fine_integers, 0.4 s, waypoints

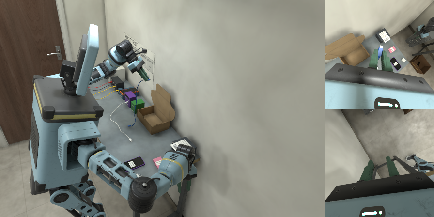R 421 -501 966, -7 -26 -96, -96 27 0, 36. L 479 25 1319, 44 -47 -77, -73 -69 0, 11. Base. Camera -75 -969 1907, 47 67 -57, 85 -52 7
42149,-50140,96617,17637,-23238,2403,3646,47892,2530,131868,25006,-10765,9011,1112,0,0,0

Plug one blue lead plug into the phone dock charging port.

42138,-50129,96606,17756,-23156,2421,3646,48636,7574,136870,28009,-5657,9598,26,1,-31,0
